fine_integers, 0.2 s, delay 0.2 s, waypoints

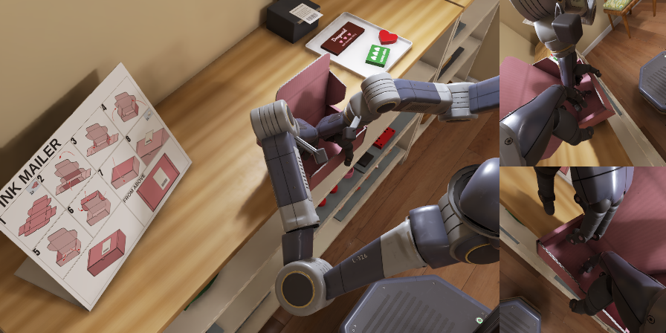R 431 8 824, -22 0 -98, 96 17 -22, 58, tips 15 8 124, 22 74 125, 7 88 123, -10 41 66, -21 39 60. L 466 115 887, 8 5 -100, 2 100 5, 40, tips 15 -19 124, 24 -74 125, 6 -74 125, -10 -40 66, -21 -39 60. Base. Camera 82 767 1816, 38 -48 -79, -77 -63 1
43127,768,82376,-19150,-22621,2107,5818,1499,789,12383,2214,7447,12540,699,8766,12300,-987,4051,6591,-2118,3928,5954,46616,11494,88742,266,30586,764,3959,1482,-1928,12434,2369,-7391,12543,594,-7384,12545,-1006,-4033,6596,-2127,-3889,5972,0,0,0

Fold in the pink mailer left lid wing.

42554,665,80719,-18920,-22303,2711,7082,1507,795,12384,2375,8640,12534,799,10283,12706,-990,4052,6574,-2087,3931,5954,46804,12045,88686,-538,31069,390,3898,1498,-1909,12434,2366,-7398,12540,591,-7402,12551,-1009,-4037,6609,-2100,-3937,5898,-1,-31,-10
